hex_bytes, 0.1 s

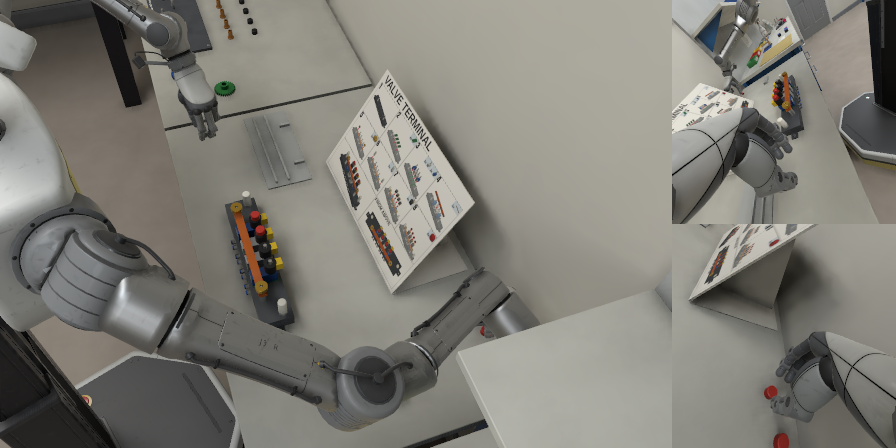R 345 1179 624, 7 100 -2, 19 0 98, 29, tips 15 28 134, 26 73 135, 7 73 135, -11 43 71. L -299 1078 1080, 0 100 0, -60 0 80, 29, tips 15 -28 134, 26 -73 136, 6 -73 136, -11 -43 71. Base. Camera 1221, 2 80 60, 100 -2 0

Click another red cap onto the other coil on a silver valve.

8037EC832800800800B98800800800800800800800800800800800800800800800800800800B92800800800800800800800800800800800800800800800
